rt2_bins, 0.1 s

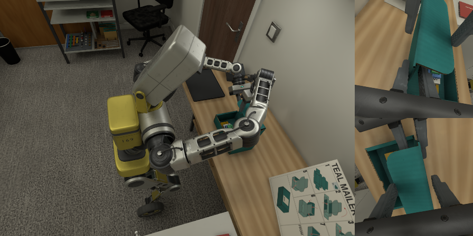R 531 -14 192, 3 0 -100, 100 -2 3, 62. L 547 31 143, 1 -82 -57, -100 -1 0, 18. Base. Camera -23 -491 919, 21 55 -81, 96 -27 7

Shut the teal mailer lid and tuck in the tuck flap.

0 129 128 129 128 130 128 153 128 128 128 128 128 128 215 128 128 128
